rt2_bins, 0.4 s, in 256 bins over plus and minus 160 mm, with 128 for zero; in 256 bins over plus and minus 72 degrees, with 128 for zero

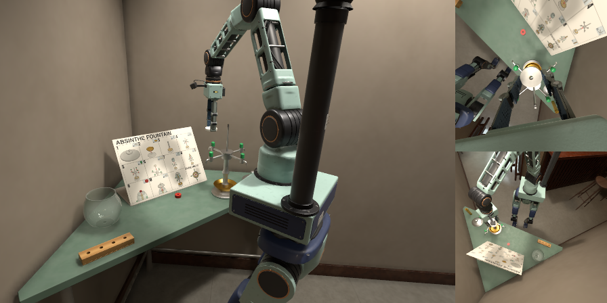R 458 -243 347, 1 0 -100, 77 -64 1, 52. Base. Camera -226 706 658, 50 -80 -35, -84 -54 5

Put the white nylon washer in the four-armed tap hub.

0 93 97 163 128 128 109 178 128 128 128
